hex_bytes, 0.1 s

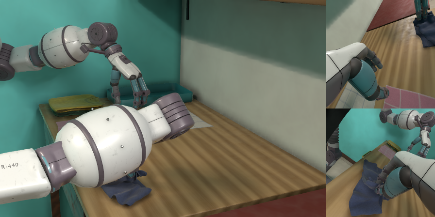R -82 474 968, -12 97 20, -50 -23 84, 0, tips 22 46 154, 30 67 155, 5 65 155. L -119 406 1347, 1 100 0, -85 0 53, 62, tips 21 -17 153, 30 -99 155, 5 -99 154. Base. Camera 543, 0 30 95, 100 -1 0

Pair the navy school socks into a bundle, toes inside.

7FD7CA813800800800FFF7F377484D80D8738337FB85F82B8008008008008008007AD800800800800800800800800800800800800
